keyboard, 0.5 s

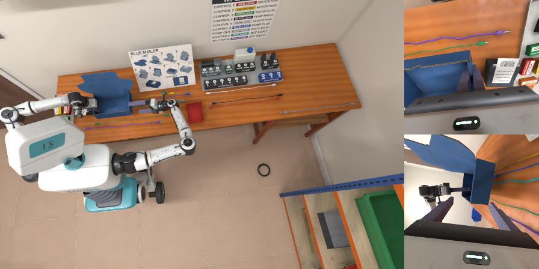R -433 1249 602, -97 24 4, 24 97 2, 110. L -711 1298 608, -4 98 18, -99 -1 -14, 9. Base. Camera 2217, 0 95 32, 100 0 0

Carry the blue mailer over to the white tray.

R> d9 f50 w5 k1 j12 L> d6 f8 w1 x9
